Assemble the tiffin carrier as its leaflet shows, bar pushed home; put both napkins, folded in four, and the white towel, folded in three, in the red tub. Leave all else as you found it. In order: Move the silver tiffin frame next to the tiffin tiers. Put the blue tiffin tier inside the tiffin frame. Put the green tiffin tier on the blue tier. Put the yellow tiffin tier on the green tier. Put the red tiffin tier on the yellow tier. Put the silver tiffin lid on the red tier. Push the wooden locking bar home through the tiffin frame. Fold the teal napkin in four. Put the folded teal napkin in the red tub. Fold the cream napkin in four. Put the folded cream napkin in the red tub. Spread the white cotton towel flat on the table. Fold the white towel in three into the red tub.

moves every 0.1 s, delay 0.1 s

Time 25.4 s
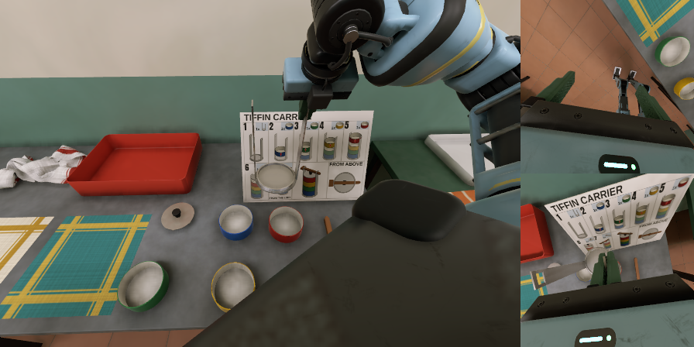C545 R524556350500588547600499502003e597532331 L393583239501600500581500558110e386505166 E465545

R493498500500498501500 B500500493
R492499500 B500500491
R490499500500498501500 B500500490
R489499500500498501500 B500500489
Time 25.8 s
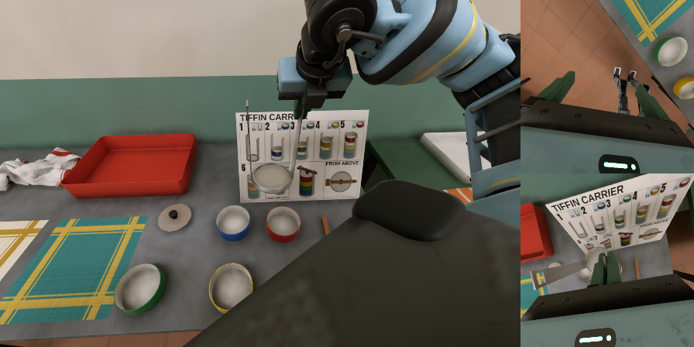C545 R521556350498588547600500504003e595531332 L393583239501600500581500558110e386505166 E465545

R487498500500497501500 B500500487
R486498500500497501500e490495502 B500500486
R485498500500497501500e489494503 B500500485
R484499499500497501500e488495504 B500500484
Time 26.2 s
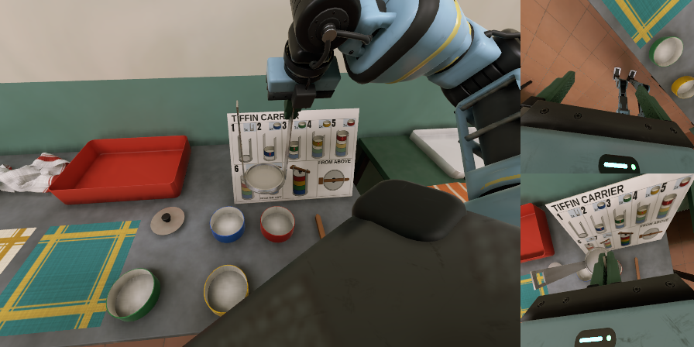C545 R516556350496588547600500508003e591530334 L393583239501600500582500558110e386505166 E465545

R483500499500496500500 B500500482
R482498499500496501500 B500500481
R481498499500496501500 B500500480
R480498499500496501500 B500500479
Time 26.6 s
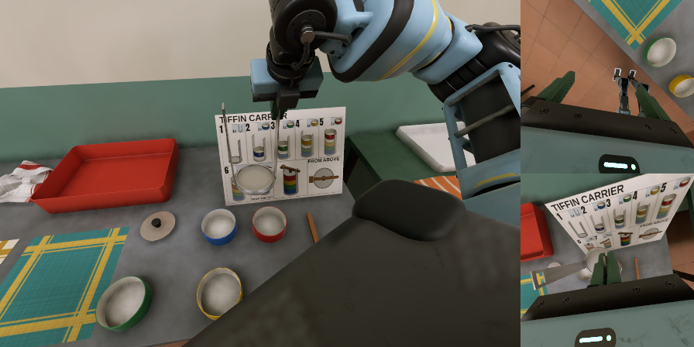C545 R507556350493588547599500514003e584529336 L392583239501600500581500558110e385505167 E465545

R479499498500495501500 B500500478
R478499497500495501500 B500500478
R478499497500496501500 B500500477
R477499497500495501500 B500500477
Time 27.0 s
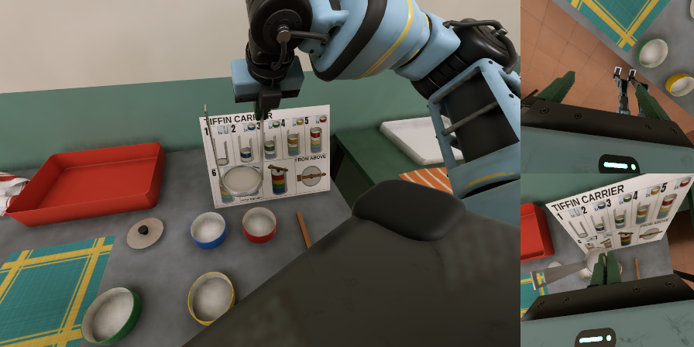C545 R499556349491588546598500520003e578528338 L392583239500600500581500558110e386505166 E465545

R477499497500495501500 B500500476
R477498496500495501500 B500500476
R477498495500495501500e481494501 B500500475
R477499495500495501500e481493500 B500500475
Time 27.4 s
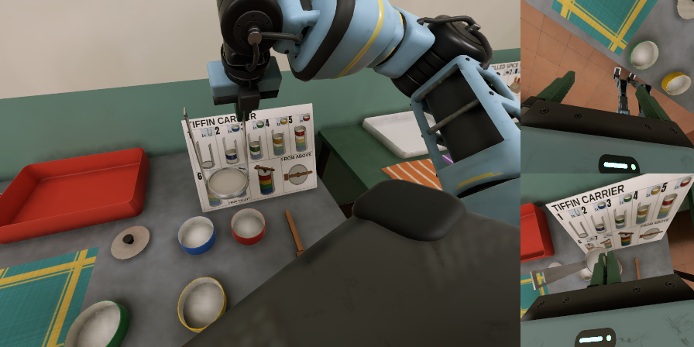C545 R489556348487588546596500527003e569527339 L393583239500600500581500558110e386505166 E465545

R477499495500495501500 B500500475
R477498494500495501500 B500500476
R477499493500495501500 B500500476
R477498493500495501500 B500500476
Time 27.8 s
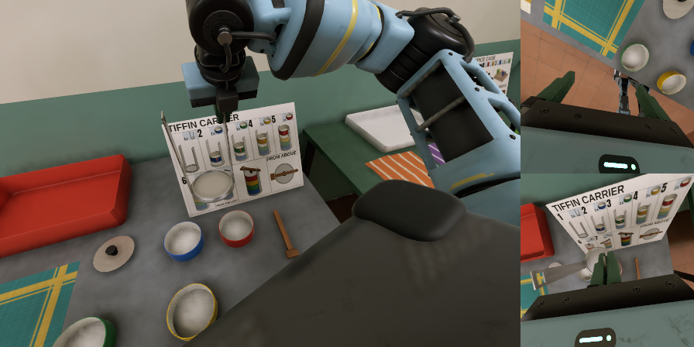C545 R479556346484588545594500534003e561525339 L393583239500600500581500558110e386505166 E465545

R478498493500495501500 B500500476
R479499493500495501500 B500500476
R479499493500495501500 B500500477
R480499493500496501500 B500500478
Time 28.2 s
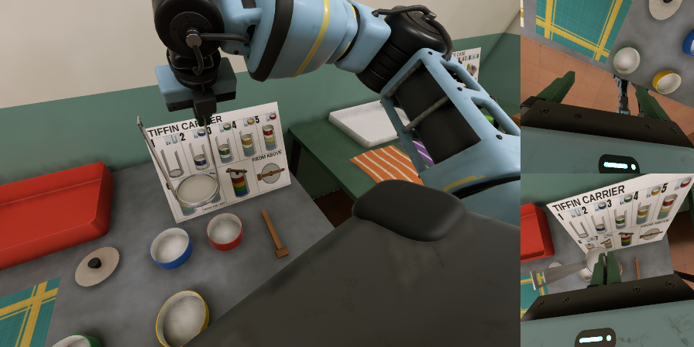C545 R470556343480588544591500541003e553524339 L393583239500600500581500558110e386505166 E465545

R481499492500496500500 B500500479
R482499492499496500500 B500500479
R483498492499496501500 B500500480
R484498493500496501500 B500500482
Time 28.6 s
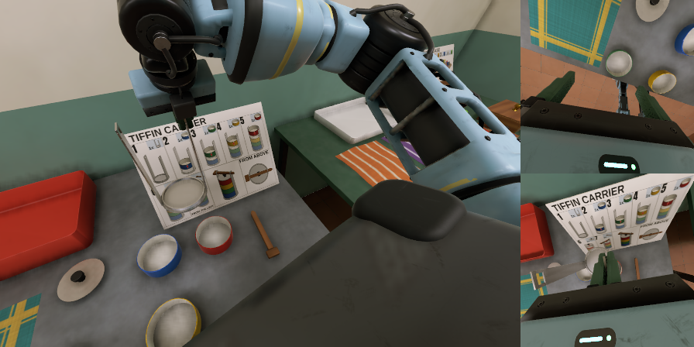C545 R461556340478588542588499547003e545524338 L393583239500600500581500558110e386505166 E465545

R485498493500496501500 B500500483
R486499493500497501500 B500500484
R487499493500497501500 B500500485
R488499493500497501500 B500500486
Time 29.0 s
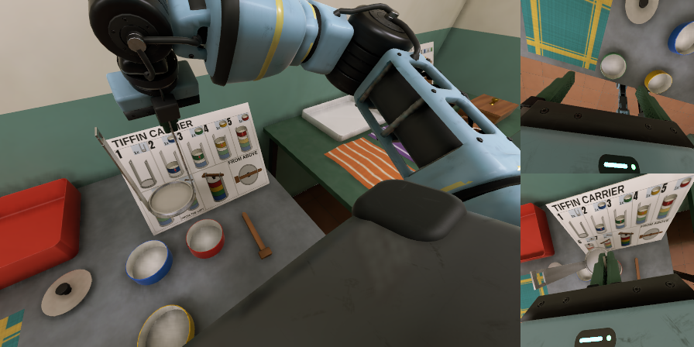C545 R455556337476588541586500552003e540524337 L393583239500600500581500558110e386505166 E465545

R489498494499498501500 B500500487
R491498495499498501500 B500500489
R492498495500498501500 B500500490
R493499496500498501500 B500500492
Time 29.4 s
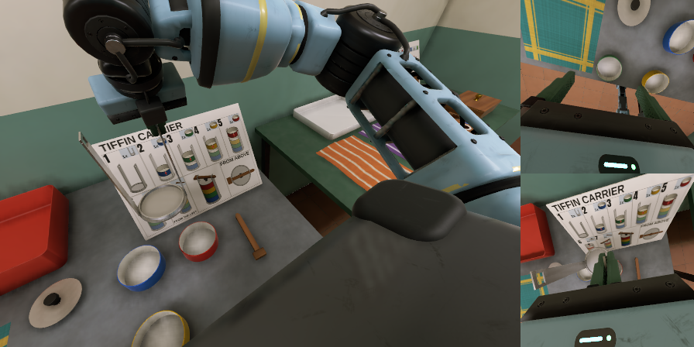C545 R450556334474588540584500555003e536524336 L393583239501600500581500558110e386505166 E465545

R494499496 B500500494
R496499497499499500500e497496498 B500500495
R498498498 B500500496
R499498499
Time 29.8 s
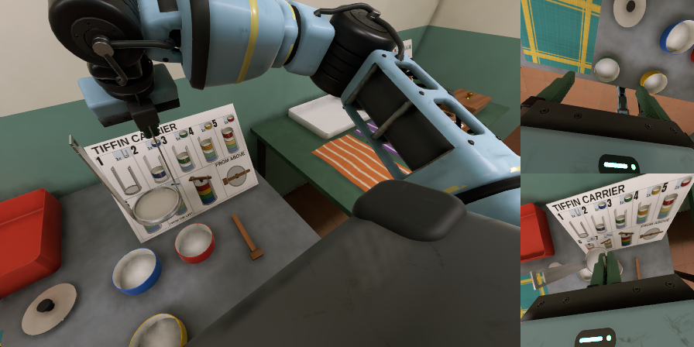C545 R447556333473588539582500557003e534523335 L393583239500600500581500558110e386505166 E465545

R500498499500500501500
R500499500
hold
hold
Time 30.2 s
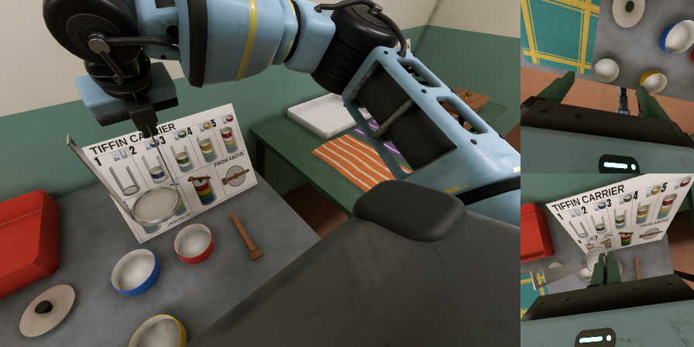C545 R447556332473588539582500557003e534522335 L393583239501600500581500558110e386505166 E465545

hold
E507500
E528502
E560506
E594510
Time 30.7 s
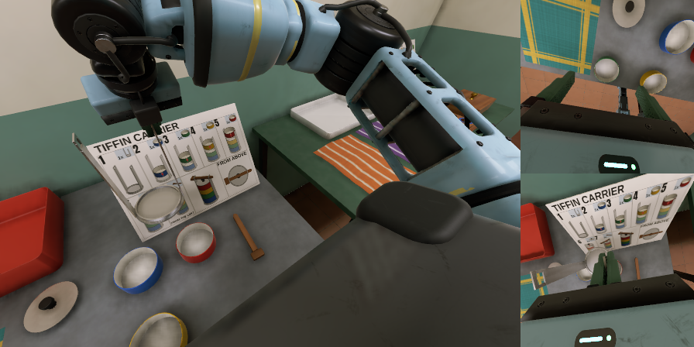C545 R451556334475588540584500554003e537522334 L393583243501600500583500555110e384505169 E467545

E619512
E629513
E623512
E602510
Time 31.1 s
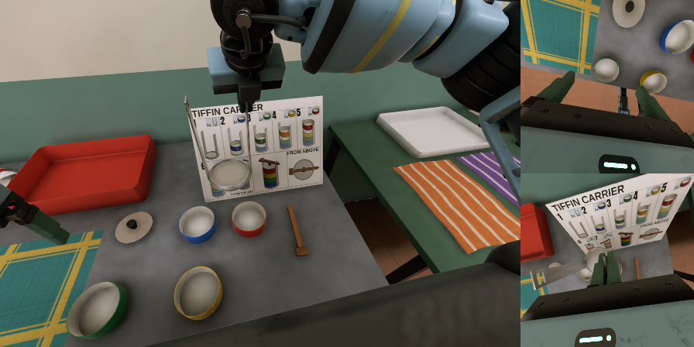C548 R501555346495588547599500512003e579521308 L410582289500600500599500514110e369504227 E493548

E568507
hold
hold
hold
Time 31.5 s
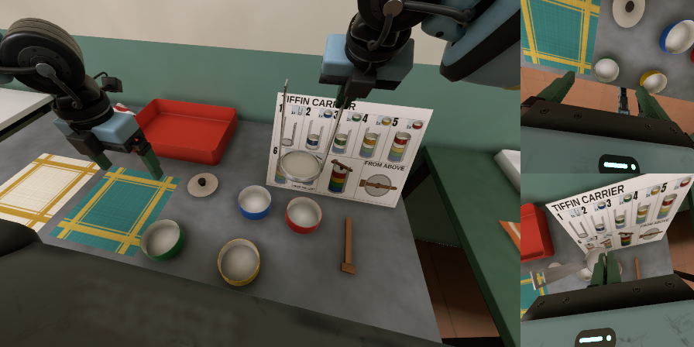C550 R542554339511588546597500476003e601521276 L436581318500600500598500478110e377503274 E513550

hold
hold
hold
L505504501500499500497
L511509503500497500487
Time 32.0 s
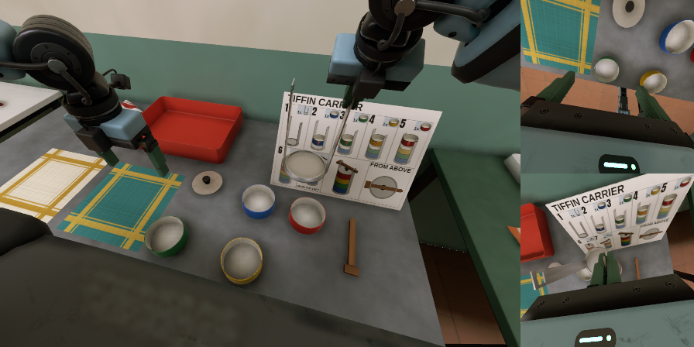C550 R544554339512588546597500475003e602521275 L438582319500600500597500477107e378503277 E514550

L520516505500495500500
L527523507500493500490
L532527508500492500500
L534528508501491500491e531508534
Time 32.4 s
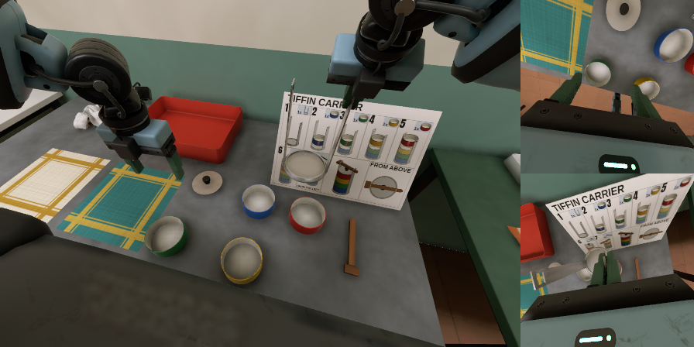C550 R544554339512588546597500475003e602521275 L449591322500600499599500486087e390500288 E514550

L534528508501491500500e523522535
L534529509501491499490e520530534
L534529509501491499500e521533532
L534529508500491500490e521536530
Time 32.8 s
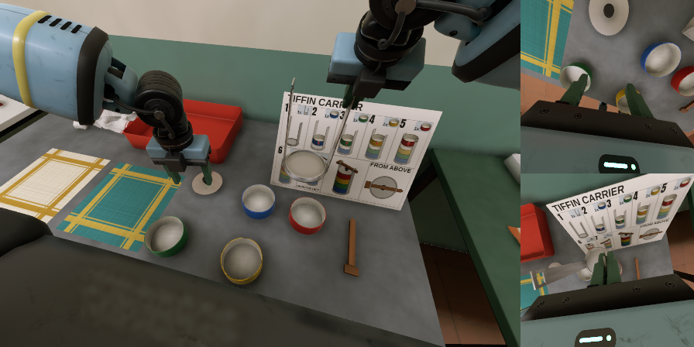C550 R544554339512588546597500475003e602521275 L464603325500600500600500500068e400511302 E514550

L534527509500491500500e523536527
Re501499499 L533528509501491499490e528528522
L532529508501491499500e532524519
L531525507501492500497e524532516
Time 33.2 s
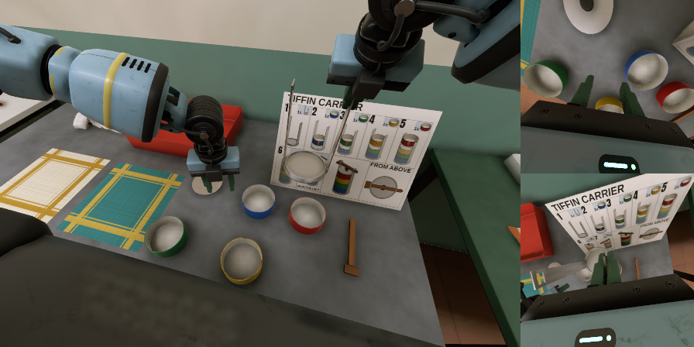C550 R544554339512588546597499475003e602520275 L477614328500600499599500512048e409521311 E514550

L522519506500494500500e511537511
L513512504500496499500e503531506
L505507501e499517502
L502501501e498504500
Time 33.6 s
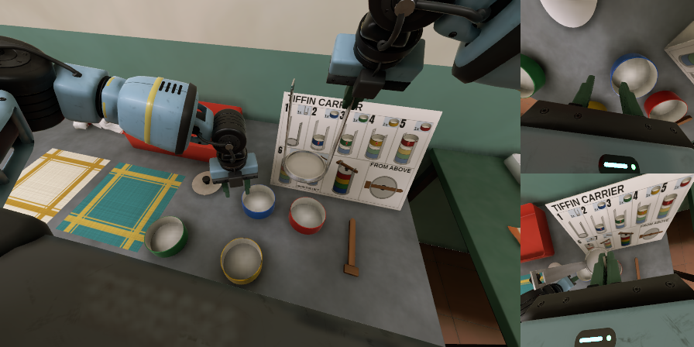C550 R544554339512588546597500475003e602520275 L485622330500600499598500520045e416536316 E514550

hold
hold
hold
L499499500
L497499501501500501500
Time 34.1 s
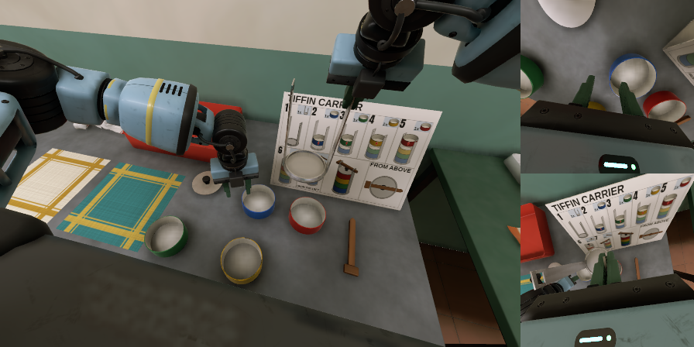C550 R544554339512588546597500475003e602520275 L485622331500600500598500520045e416536316 E514550

L494498503
L491496505502499502500
L487495506502499503500
L484494508502499503500e495489497
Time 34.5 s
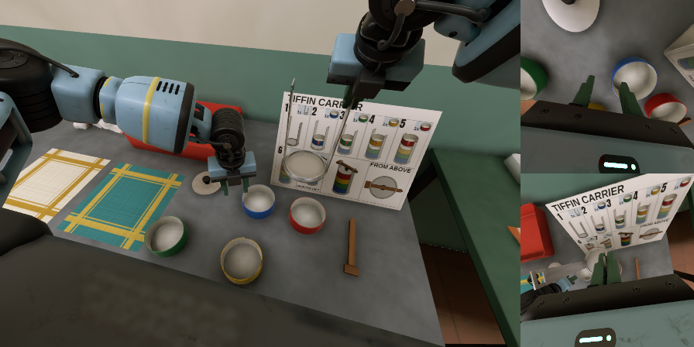C550 R544554339512588546597500475003e602520275 L482620332498600502598502521045e414534315 E514550

L481492510503499503500e494487496
L479490510504498504500e492486495
L476489511504498505500e491485494
L473487512504497505500e490485493
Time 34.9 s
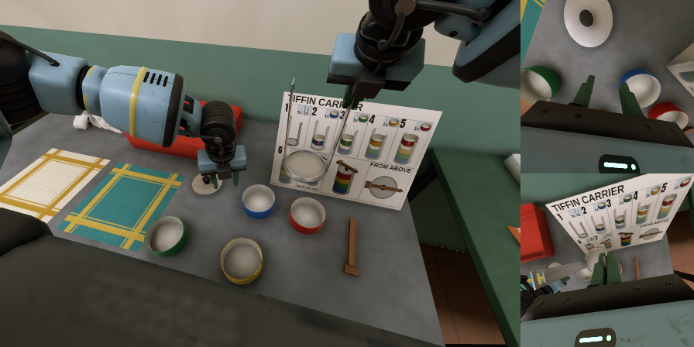C550 R544554339512588546597500475003e602520275 L475617336493600506597505522045e411530314 E514550

L470485513504497505500e488482491
L466484512504497506500e488481490
L464482511504496506500e486481489
L463481510504495506500e484482486
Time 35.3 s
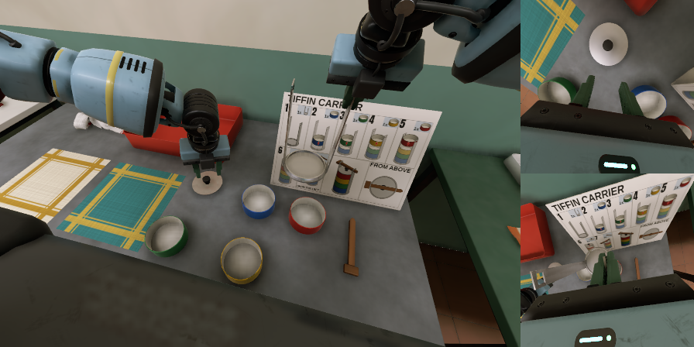C550 R544554339512588546597500475003e602520275 L462612342485598511596511527045e406523310 E514550

L461480509504495506500e485480485
L458480506504494506500e483482483
L457477505504494506500e481480480
L456478502504494505500e481483479
